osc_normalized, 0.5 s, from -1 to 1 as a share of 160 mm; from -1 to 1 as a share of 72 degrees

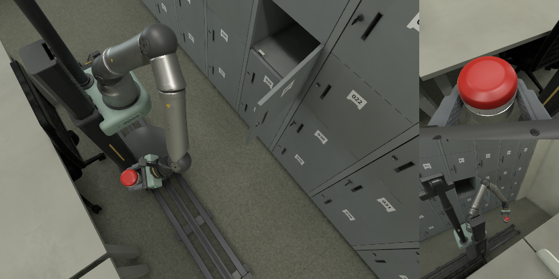R -101 -378 181, -75 38 -54, 41 91 8, 61. Camera -11 -749 1114, 23 33 -92, 82 -57 0

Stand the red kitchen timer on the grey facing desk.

[-0.713, 0.027, -0.181, -0.003, 0.006, -0.243, 0.07]
